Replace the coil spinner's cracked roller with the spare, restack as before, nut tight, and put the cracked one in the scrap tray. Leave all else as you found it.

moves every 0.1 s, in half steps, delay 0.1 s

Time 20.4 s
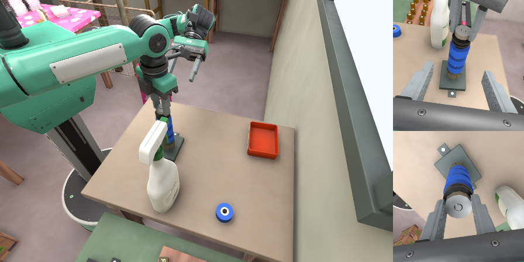C549 R475604362500600500585500447034e397555311 L486595390468550419407500537068e478606515

R497496497498390499500
R497496497500390497500e510522495
R497496497500388500500
R497496497498390499500
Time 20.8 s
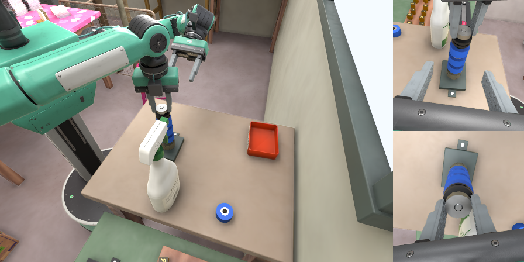C549 R475604362500600500597500523034e399560309 L487595390468550419407500537068e479606515

R497496497500388497500
R497496497500390500500
R497496497498388499500
R497496497500388497500e508518499
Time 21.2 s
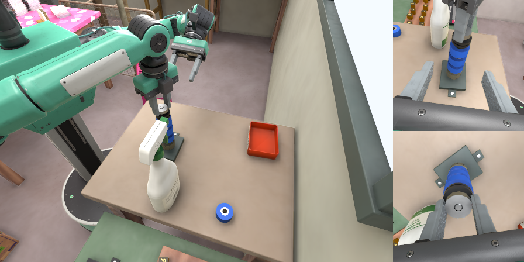C549 R475604362500600500552500586034e401565308 L486595390468550419407500537068e479606515

R497496497500396500500
R497496497500434500500
hold
hold
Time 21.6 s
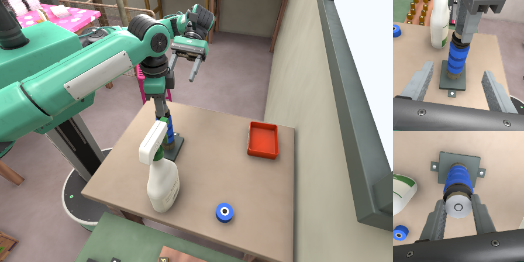C549 R475604362500600500495500600034e402567308 L486595390468550419407500537068e479606515

hold
R497496497500500500512
hold
hold
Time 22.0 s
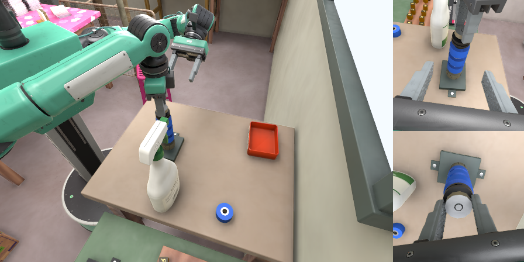C549 R475604362500600500494500600046e401567308 L486595390468550419407500537068e479606515

R495498503
R495498503500524500500
R496498502500568500500
R497498500500602500500
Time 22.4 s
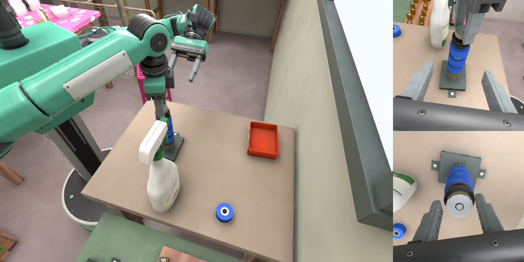C549 R475604362500600500506500600046e401566308 L486595390468550419407500537068e478606515

R497498500501614498500e495478506
R497498500501614498500
R496498499500612500500
R496498499500614500500
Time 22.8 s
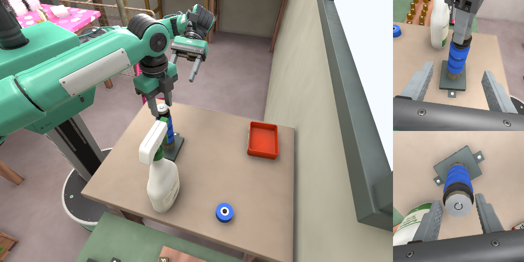C549 R475604362501600500576499565046e400562309 L486595390468550419407500537068e478606515

R497498500500614500500e494476510
R496498502500614500500
R496498502500614500500
R496498499501614498500
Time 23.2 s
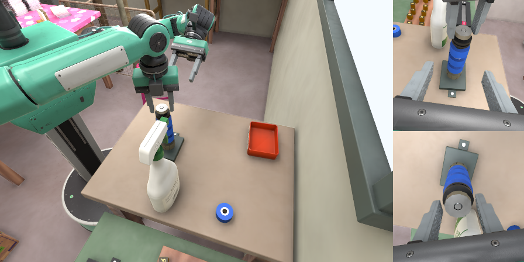C549 R475604362500600500599500489046e398556311 L486595390468550419407500537068e478606515

R497498497501614498500e491474513
R496498499500614500500
R496498502502614501500
R496496502500612500500
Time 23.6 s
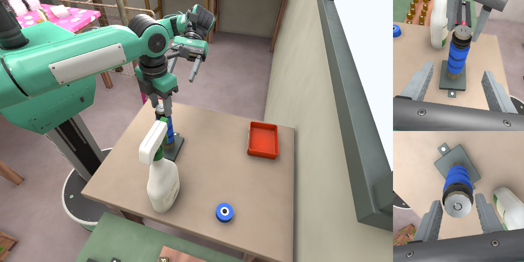C549 R475604362500600500559500420046e396551313 L486595390468550419407500537068e478606515

R496498499500612500500e493472520
R497498500500616500500
R497498500500614500500
R497498500500612500500
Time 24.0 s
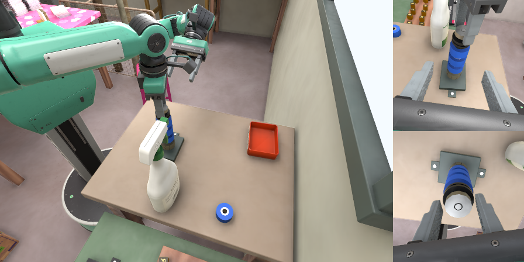C549 R475604362500600500482500402046e393544317 L486595390468550419407500537068e478606515

R497498500500612500500e491470529
R496498499500612500500
R496498499500612500500
R497498500500614500500
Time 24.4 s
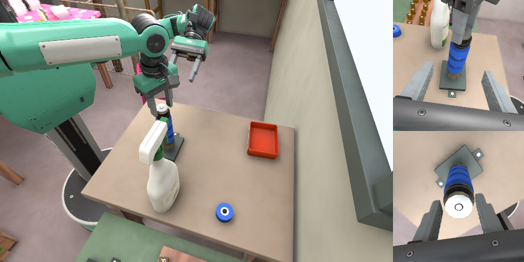C549 R475604362500600500416500446046e391538323 L486595390468550419407500537068e478606515

R497498500500614500500
R497498500500614500500e492472543
R496498499500612500500
R497498500500612500500
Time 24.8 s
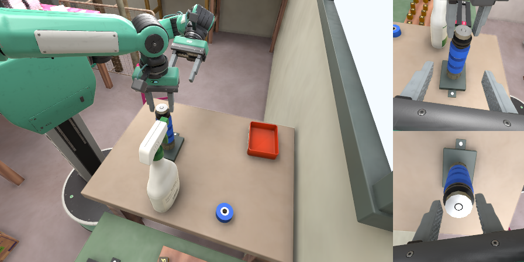C549 R475604362500600500403500524046e389531331 L486595390468550419407500537068e478606515

R497498500500614500500
R496498499500590500500
R496498499500544500500
hold
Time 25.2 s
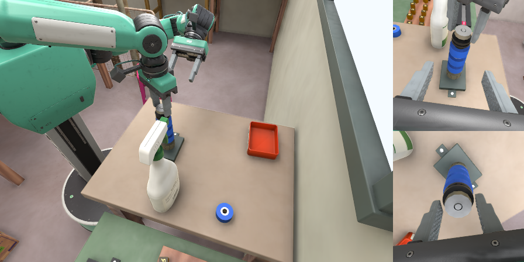C549 R475604362500600500441500581046e387528338 L486595390468550419407500537068e478606515

hold
R497498500500500500460
R496498502500500500460
R496498502500500500460
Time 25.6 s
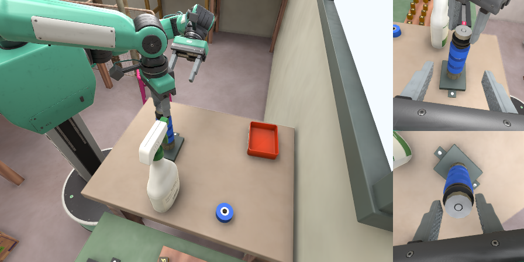C549 R475604362500600500443500582035e387528338 L486595390468550419407500537068e478606515

R494498500500498500490
R494498500500474500490
R494498500500432500490
R494498500500400500500
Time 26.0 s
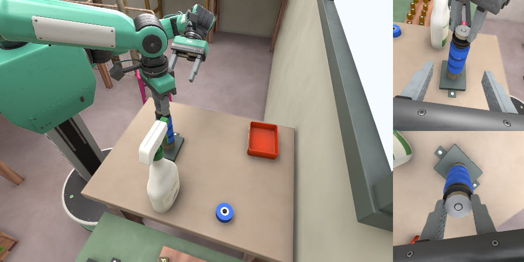C549 R475604362500600500433500574034e388529335 L487595390468550419407500537068e478606515

R496498499500386500500
R496498499501384498500e514530462
R496498499501384498500
R496496499500388500500
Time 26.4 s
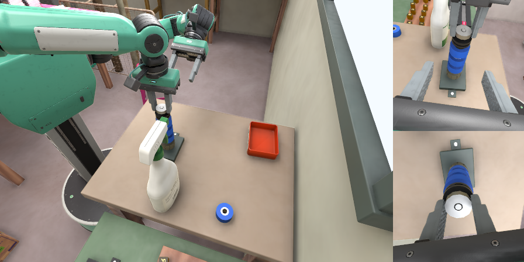C549 R475604362500600500400500503034e390535327 L486595390468550419407500537068e478606515

R496496499500388500500
R497496500501386498500
R497496500501384498500
R497496500501388498500
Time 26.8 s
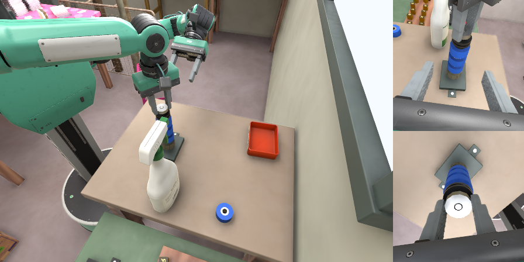C549 R475604362500600500429500429034e392541320 L486595390468550419407500537068e478606515

R497496500501386498500e513532479
R497496500501386498500
R497496500501386498500
R497496500501386498500
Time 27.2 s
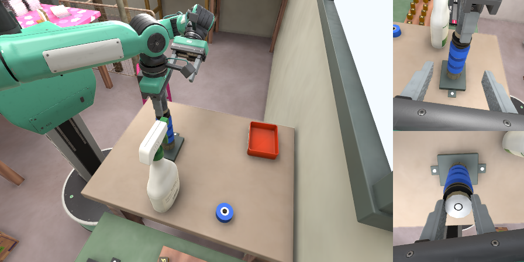C549 R475604362500600500503500400034e394548315 L486595390468550419407500537068e479606515

R497496500501386498500
R497496500501388498500e513528488
R497496500501388498500
R497496500501386498500
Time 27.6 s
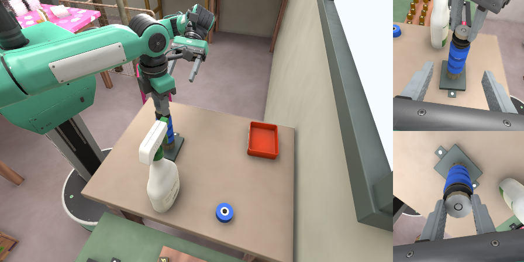C549 R475604362500600500575500434034e397553312 L486595390468550419407500537068e478606515

R497496500500386500500
R497496500500388500500
R497496500501386498500
R497496500501386498500e510524495
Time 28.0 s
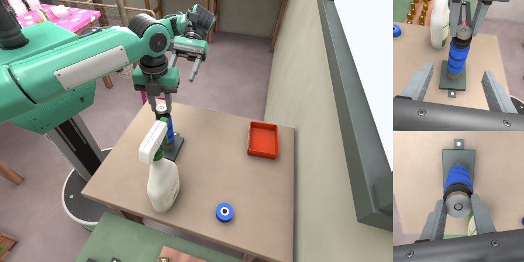C549 R475604362500600500600500509034e399560309 L486595390468550419407500537068e478606515

R496496499500386500500
R496496499498386499500
R496496499501386498500
R496496499500386500500
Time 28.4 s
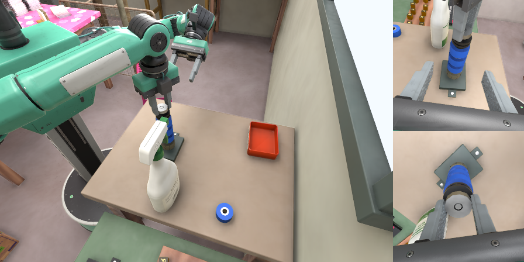C549 R475604362500600500561500579034e401564308 L487595390468550419407500537068e478606515

R496496499500386500500e509516502
R496496499501412498500
R496496499500456500500
hold
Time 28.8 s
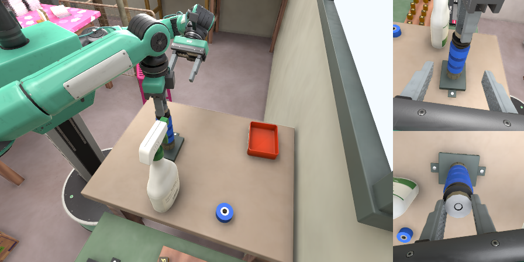C549 R475604362500600500496500600034e401567308 L486595390468550419407500537068e478606515

R496496499500498500500
hold
hold
R494496498500500500512
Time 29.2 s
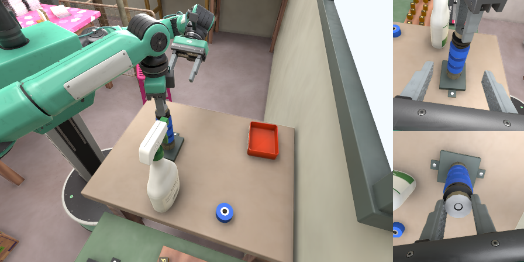C549 R475604362500600500494500600034e401567308 L486595390468550419407500537068e478606515

hold
R496496499
hold
R499500502500526500500
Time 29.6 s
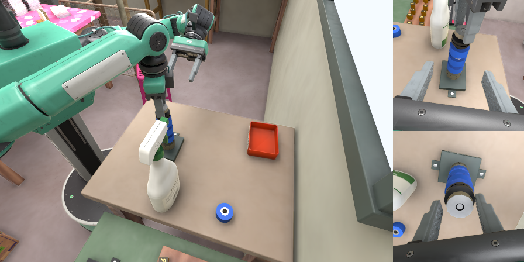C549 R475604362500600500494500600046e401567308 L486595390468550419407500537068e478606515

R497500500500568500500
R496498499500600500500
R494496500500612500500
R497496500500614500500
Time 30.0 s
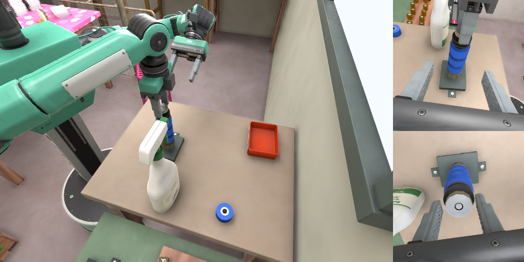C549 R475604362500600500534500594046e401565308 L487595390468550419407500537068e478606515

R497498500500614500500e493480508
R497500500501614498500
R496498499501616498500
R496498499500614500500e494476510
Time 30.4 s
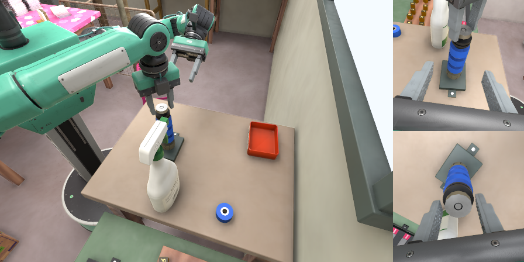C549 R475604362500600500592500539046e399561309 L487595390468550419407500537068e478606515

R497498500500614500500
R496498502500614500500
R496498502501614498500
R496498499501614498500e491472516
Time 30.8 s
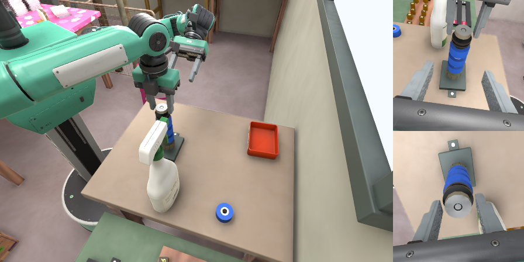C549 R475604362500600500586500450046e397554311 L486595390468550419407500537068e478606515

R496496499500612500500
R497496500502612501500
R497498500500614500500
R497498500500614500500
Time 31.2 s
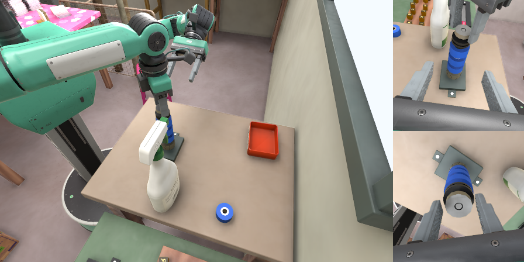C549 R475604362500600500524500403046e395548315 L486595390468550419407500537068e478606515

R496498499500616500500e492470525
R497498500501612498500
R497498500500614500500
R496498502500612500500
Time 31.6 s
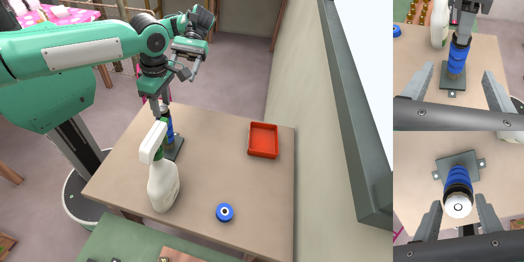C549 R475604362501600500445500417046e392542319 L486595390468550419407500537068e478606515

R496498499500612500500e492470533
R496498499500612500500
R497498500500614500500
R497498500500614500500
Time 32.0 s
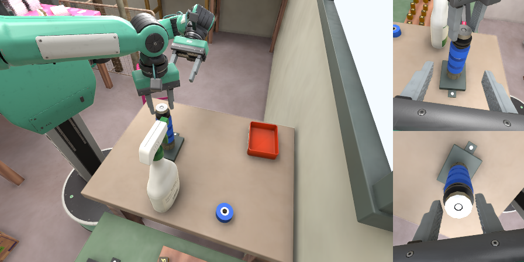C549 R475604362500600500401500483046e390535326 L486595390468550419407500537068e478606515

R496498499500614500500
R496498499500614500500
R496498499500612500500e493478550
R497498500500590500500
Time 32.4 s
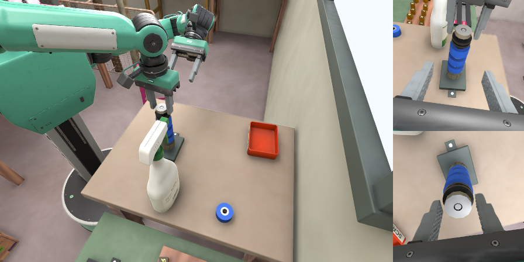C549 R475604362500600500414500552046e388531332 L486595390468550419407500537068e478606515

R497498500500546500500
hold
hold
R496498499501500498460
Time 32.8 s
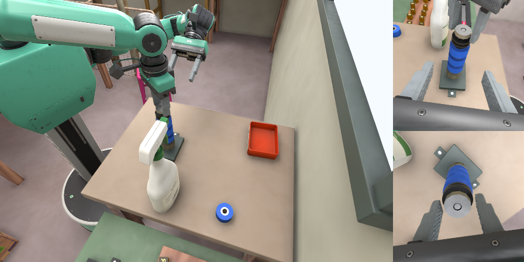C549 R475604362500600500442500582046e387528338 L486595390468550419407500537068e479606515

R496498502500500500460
R496498502500500500465
hold
R496498502500474500500
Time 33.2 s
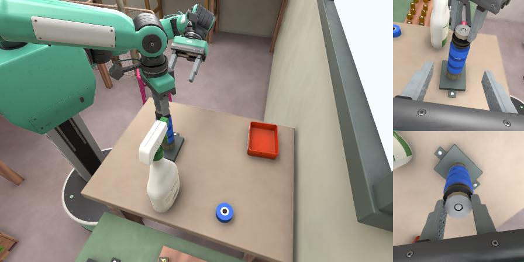C549 R475604362500600500443500582034e387528338 L486595390468550419407500537068e479606515

R496496502500432500500
R496496502501400498500
R497496500501388498500
R497496500500386500500
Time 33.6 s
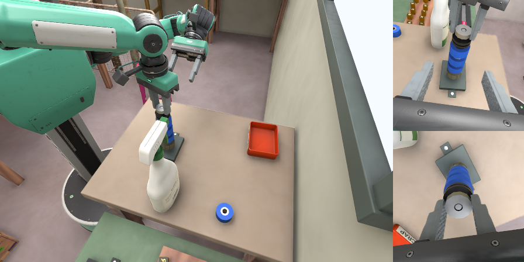C549 R475604362500600500410500543034e389532330 L487595390468550419407500537068e478606515

R497496500500386500500
R497494500501384498500
R497494500501386498500e514530469
R497494500500386500500
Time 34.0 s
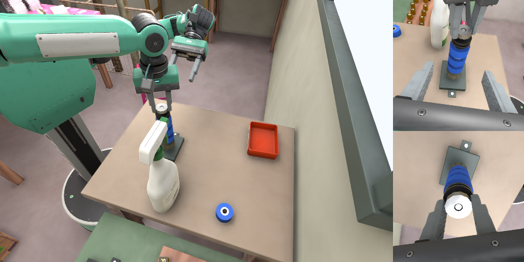C549 R475604362500600500404500473034e391537324 L486595390468550419407500537068e478606515

R497494500500386500500
R497494500501386498500
R497492500501386498500
R497492500500386500500
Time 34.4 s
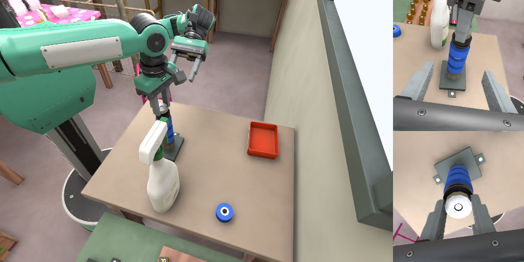C549 R475604362500600500463500407034e394545317 L487595390468550419407500537068e478606515

R497492500501386498500e513530485
R497492500501386498500e512528486
R496492499501386498500e512528486
R496492499501386498500
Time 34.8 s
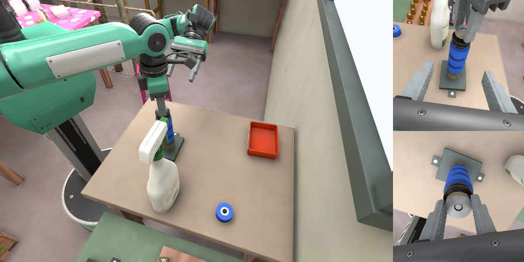C549 R475604362500600500542500409034e396551313 L486595390468550419407500537068e478606515

R496490499501386498500
R496490499500386500500
R496490499500386500500
R496490499501386498500
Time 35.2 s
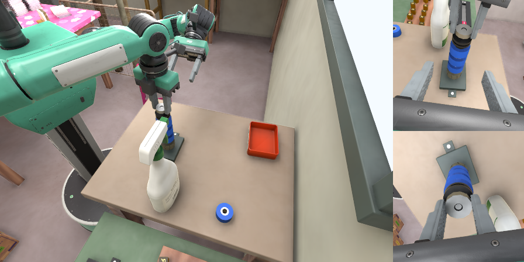C549 R475604362500600500595500469034e398557310 L487595390468550419407500536068e478606515

R496490499501386498500e510520498
R496490499498386499500
R496490499498386499500
R496490499498386499500
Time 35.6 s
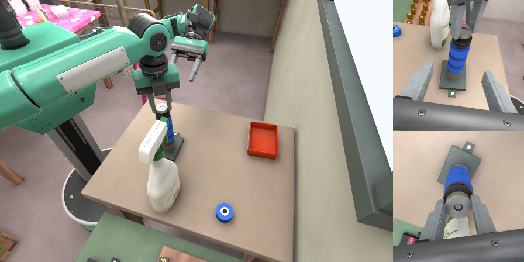C549 R475604362500600500587500549034e399562309 L487595390468550419407500537068e478606515

R496492499500386500500
R497500500500388500500
R497500500500386500500
R496498499500410500500
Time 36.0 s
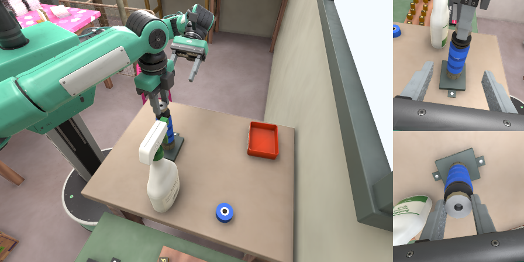C549 R475603362501600500525500597034e401567308 L486595390468550419407500537068e479606515

R496498499500454500500
hold
hold
hold
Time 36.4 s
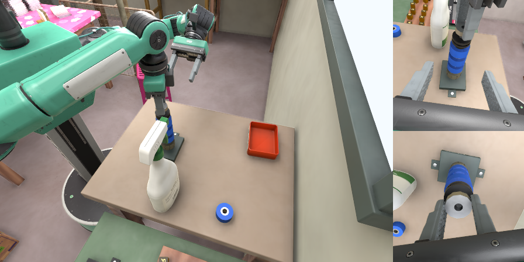C549 R475603362500600500494500600034e402568308 L486595390468550419407500537068e479606515

R496488499 L494498489
R496476499 L487498475
R494458500 L479498457
R492448501e497470516 L473496442500502500500
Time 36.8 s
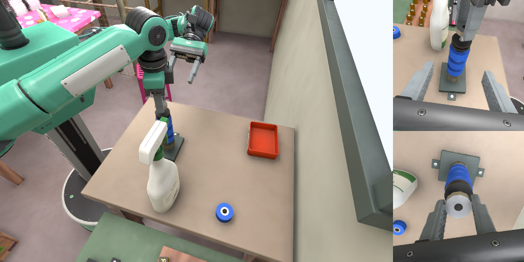C549 R475598362500600500494500600034e401566309 L485596386468550419407500537068e481607511

R478454504500496500500 L472496435
R459468507500490500500 L473496437
R437486511498484499500 L477498451
R418494518498480499500e462474467 L482496469
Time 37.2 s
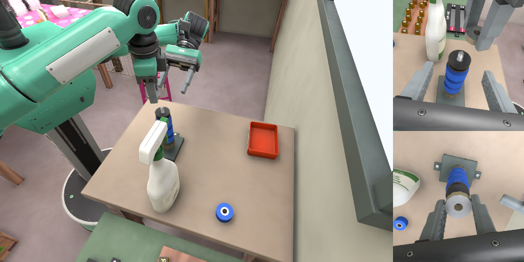C549 R468592363501600500488500599034e398561307 L480595373467550420407500537068e487608500

R404500522500478500500e455470463 L489496485
R397500524502476501500e461482463
R408502520502478501500 L497498500
R423502515502480501500
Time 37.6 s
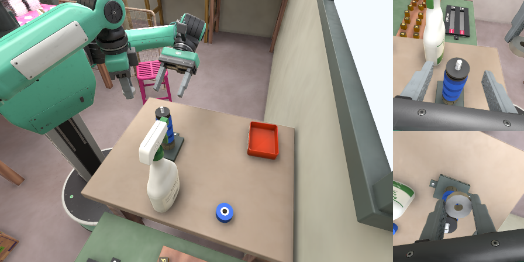C549 R449592368501600500472500596034e389557299 L479595372468550419407500537068e488608498

R445500511500486503500
R465498507499492502500
R482498505
hold
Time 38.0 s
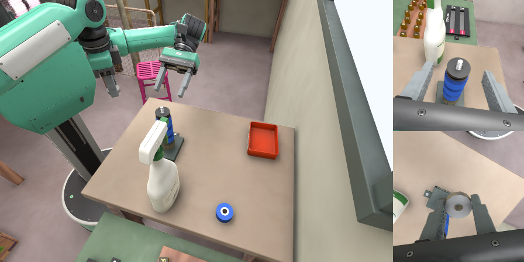C549 R441593369500600499465501594034e387557297 L479595371468550420407500537068e488608498

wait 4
R497498500
hold
R498498499
hold
R497498500
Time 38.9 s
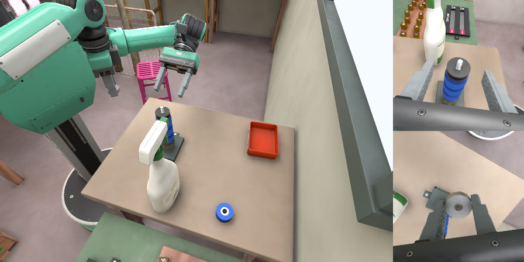C549 R441593370500600500466501594034e387557297 L479595371468550419407500537068e488608498

hold
L496506499
L496518499
L494540498
L494558498
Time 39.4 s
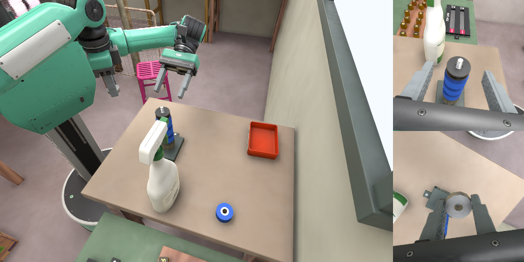C549 R441593370500600500466501594034e388557297 L479598371468550419407500537068e487609500

L494578495
L492590493
L491596492
L490594494
